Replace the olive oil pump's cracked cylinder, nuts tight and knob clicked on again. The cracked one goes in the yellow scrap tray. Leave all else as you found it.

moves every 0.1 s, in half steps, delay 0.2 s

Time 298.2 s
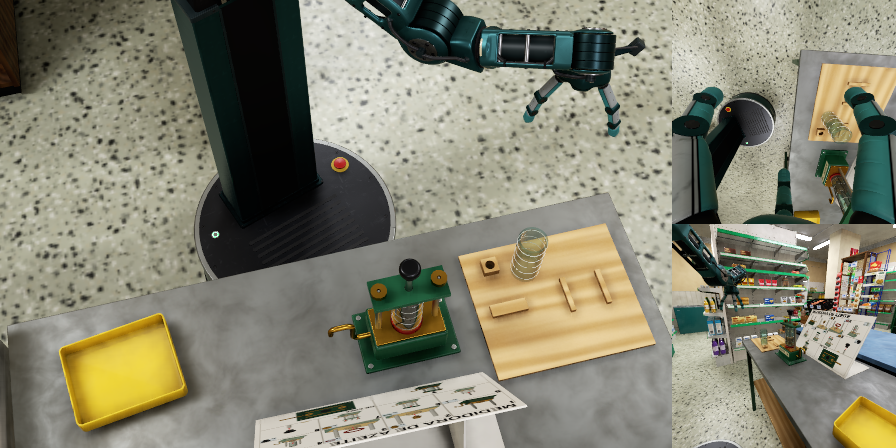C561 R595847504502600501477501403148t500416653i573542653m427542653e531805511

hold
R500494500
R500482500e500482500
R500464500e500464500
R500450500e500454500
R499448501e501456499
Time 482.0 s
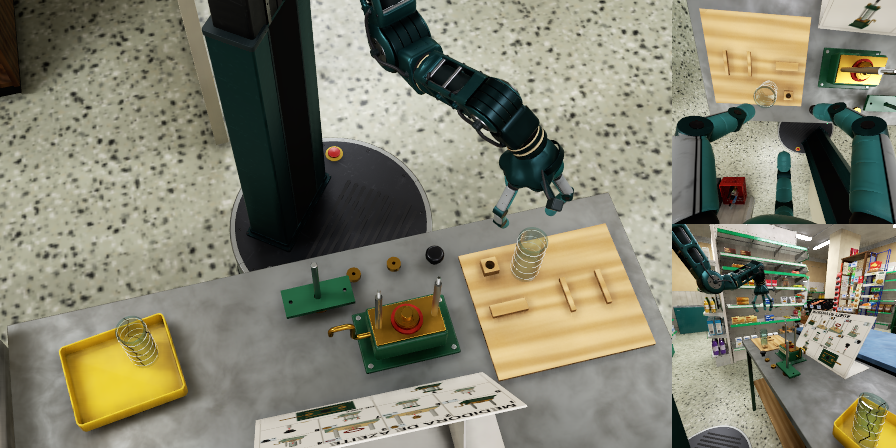C561 R570849454499600493403501523077t500453652i540523652m460523652e518814514

R521596503504498498500
R507588501501498499500t500499500
R499570499
R497552497
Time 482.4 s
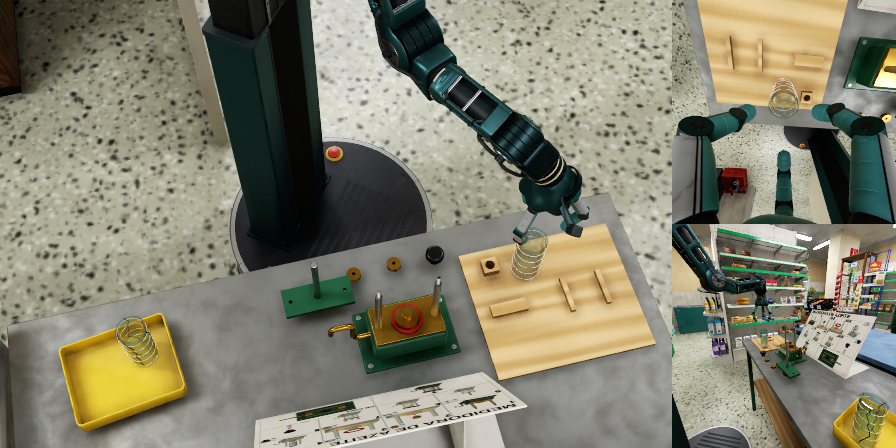C561 R578869456499600501402499520075t500454652i540523652m460523652e522812512

R499532499
R500514500
hold
hold
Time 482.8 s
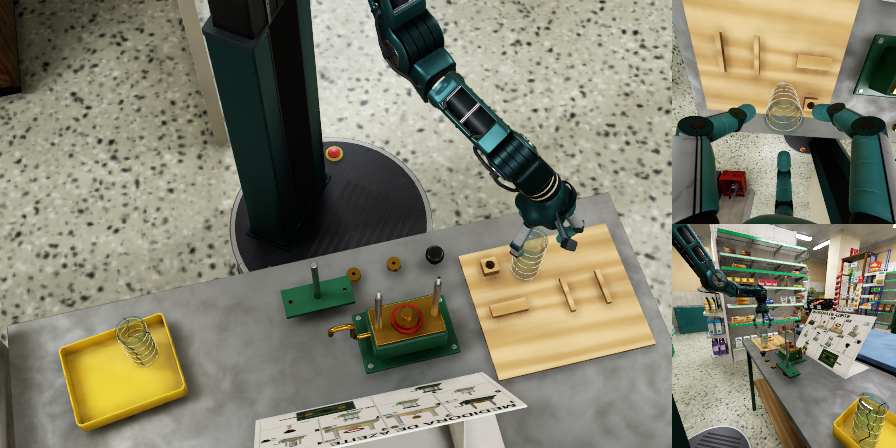C561 R578878456499600500402499520076t500454652i540523652m460523652e522812512

hold
R499522499
R500542497
R500544497
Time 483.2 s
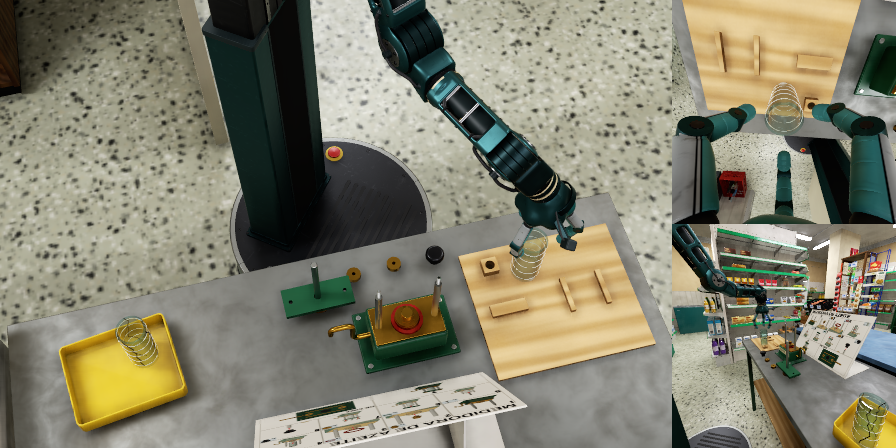C561 R578880456500600500402500520076t500454652i540523652m460523652e522812512

R500532500
R500518500
R500506500
hold
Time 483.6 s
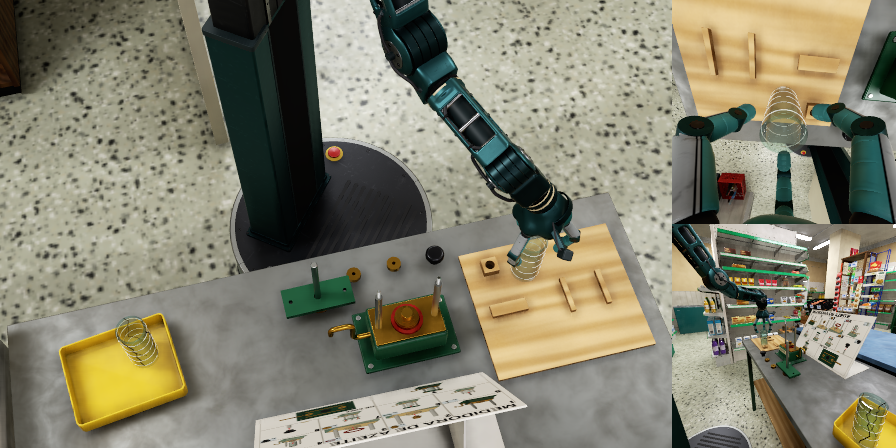C561 R578887456499600500402499520076t500454652i540523652m460523652e524810510

Rt500503500i498499500m502499500
Rt500505500i496498500m504498500
hold
Rt500505500i496498500m504498500
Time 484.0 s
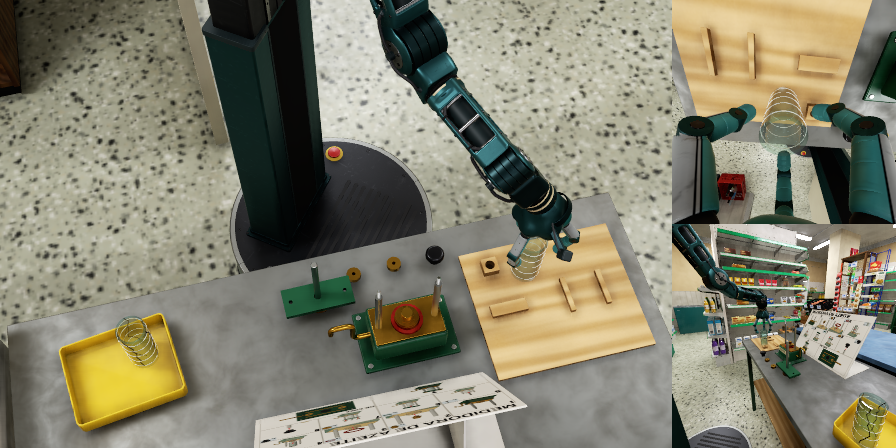C561 R578887456500600500402500520074t500455652i539523652m461523652e524810510

Rt500505500i496498500m504498500
Ri496498500m504498500
Rt500504500i496498500m504498500
Rt500504500i496498500m504498500
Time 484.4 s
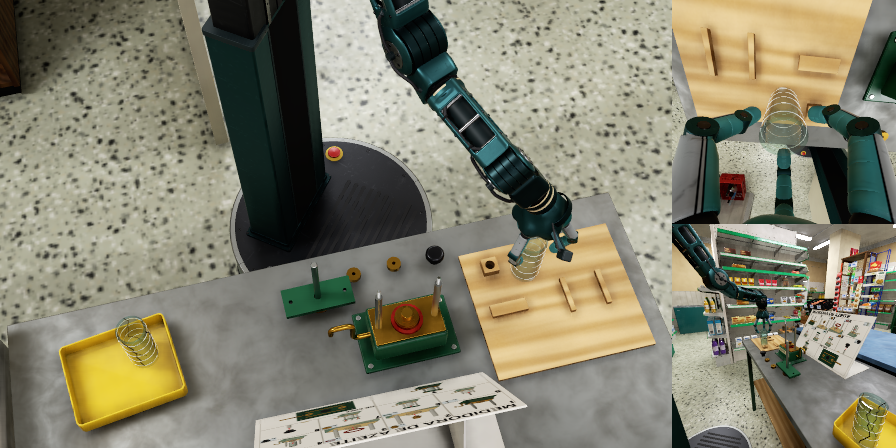C561 R578887456500600500402500520061t500462652i534520652m466520652e524810510

Rt500504500i496498500m504498500
Rt500504500i496498500m504498500
Rt500504500i496498500m504498500
Rt500499500i496498500m504498500
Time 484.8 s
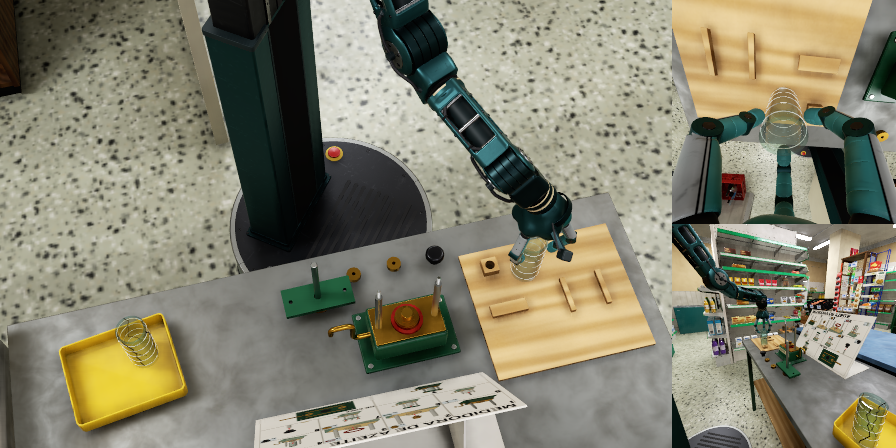C561 R578887456500600500402500520053t500466652i530517652m470518652e524810510

Rt500502499i497498499m503498499
Rt500508498i491495497m509495497
Rt500514496i485491494m515491494
Rt500514495i484491493m516490493
Rt500513496
Ri485491494
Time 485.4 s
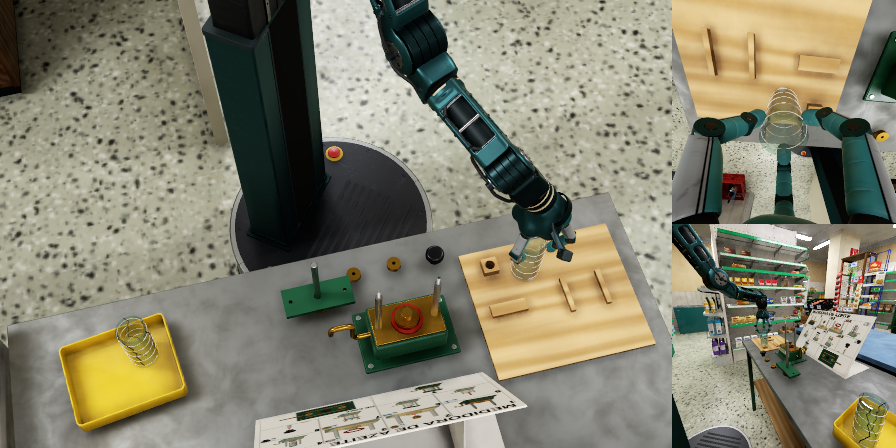C561 R578887456500600500402500520048t500468652i528516652m472516652e524810510

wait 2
R500470500
R500438500
R496408499
R487394499
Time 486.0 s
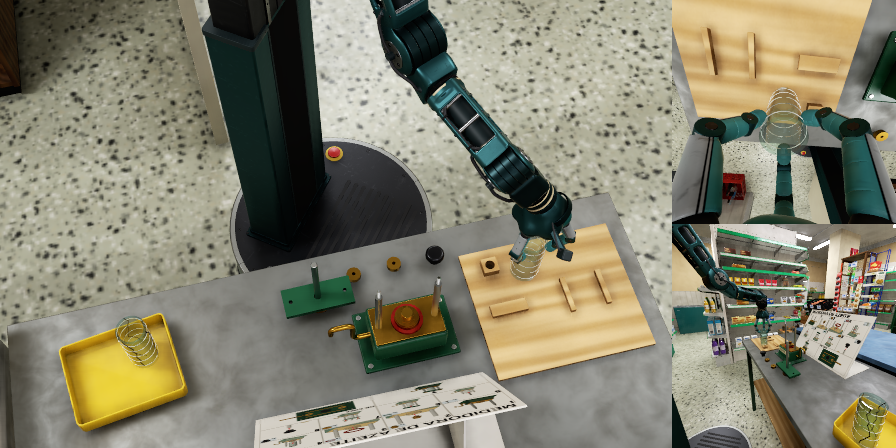C561 R578885456500600500402500520048t500468652i528516652m472516652e523811510

R464394494500502500500
R440408491
R413436485501504501500
R397462481501506501500
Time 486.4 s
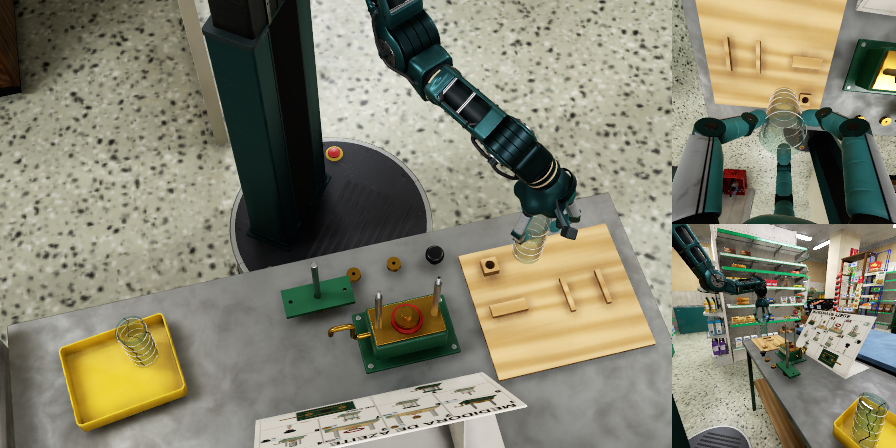C561 R573863455500600500402500520048t500468652i528516652m472516652e518814513

R386486482501506501500
R385494480501504501500
R385498480501504501500
R386500479501506501500
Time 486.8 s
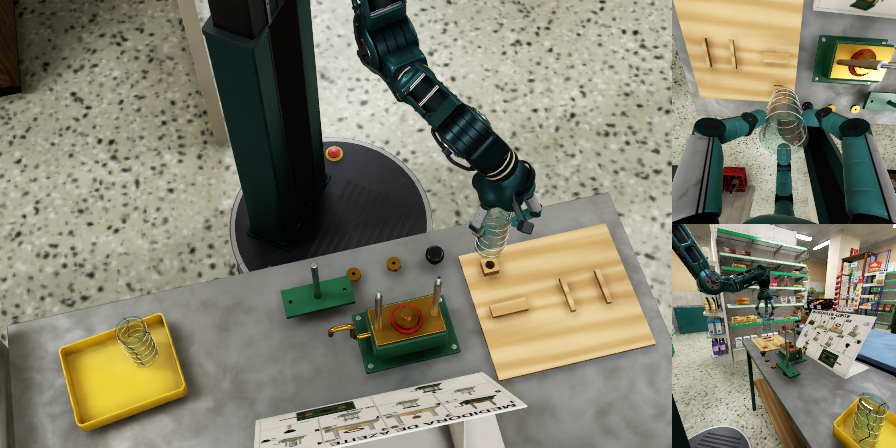C561 R555856451500600500403500524047t500468652i528516652m472516652e511816514

R390502469
R399500453500504503500
R426500426
R457502408500502500500
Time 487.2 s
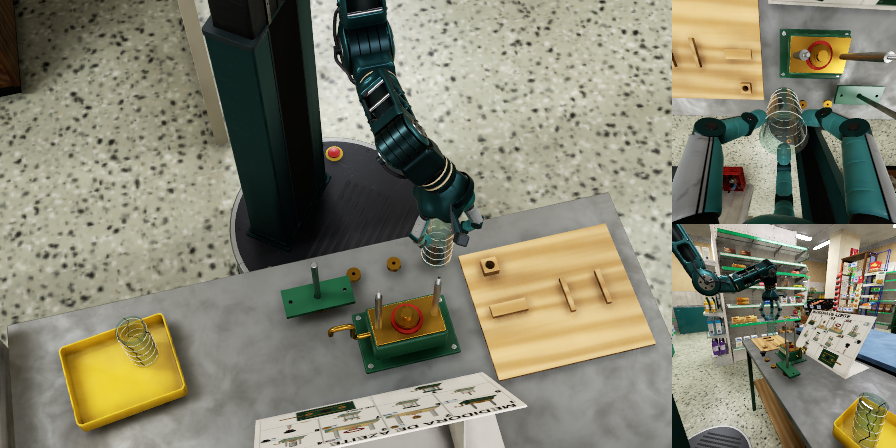C561 R531856446500600500404500527047t500468652i528516652m472516652e503816513

R482506407
R496512425
R501520457499500501500i485490494m515490494
R502526486
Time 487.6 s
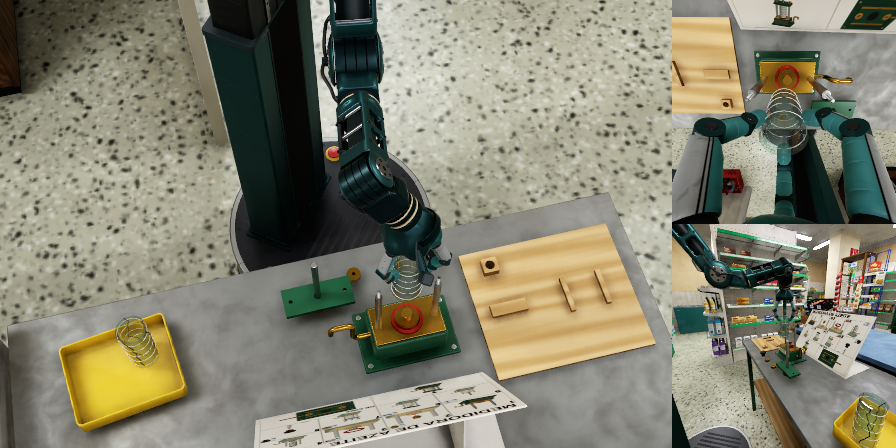C561 R520857429500600501404500528047t500468652i528516652m472516652e499809499

R501518501i485490494m515490494
Ri486490494m515490494
Ri486490494m515490494
Ri486490494m514490494
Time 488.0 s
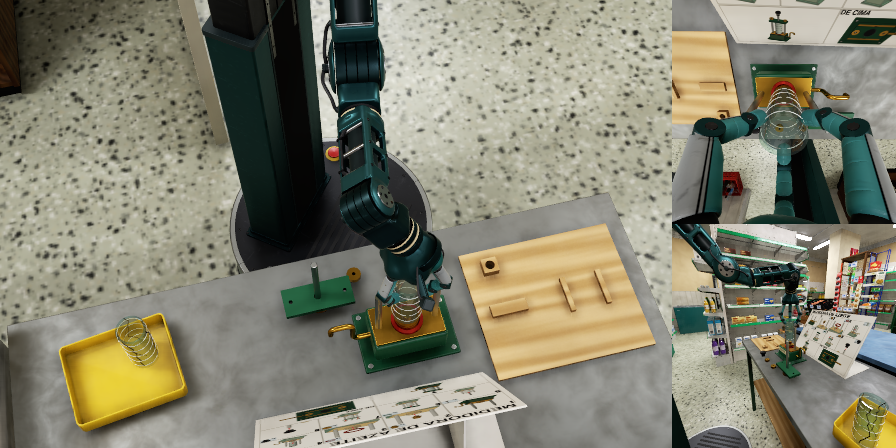C561 R520861423500600501404499528047t500468652i527516652m472516652e500805494

R501502499i486490494m514490494
R501512499i486490494m514490494
R501524499i486490494m514490494
R501528501i486490494m514490494
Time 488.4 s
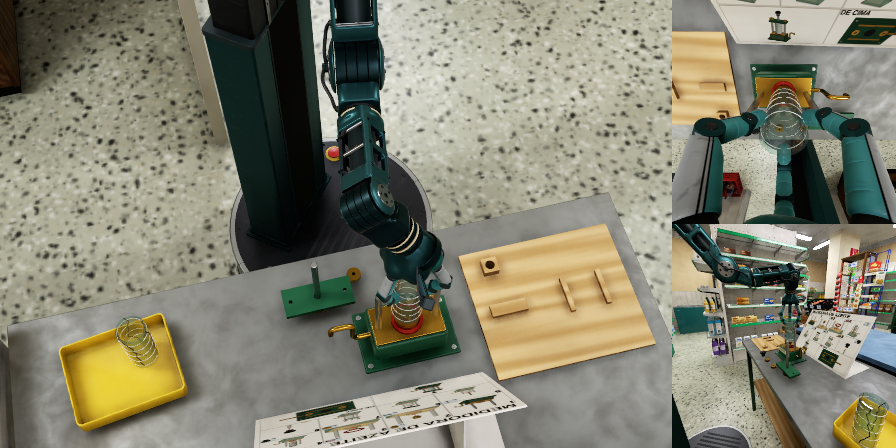C561 R520862423500600500404500528047t500468652i528516652m472516652e500805494

R501526501t500513495i486490494m514490494
R500516500i486490494m514490494
Ri486490494m514490494
Ri486490494m514490494
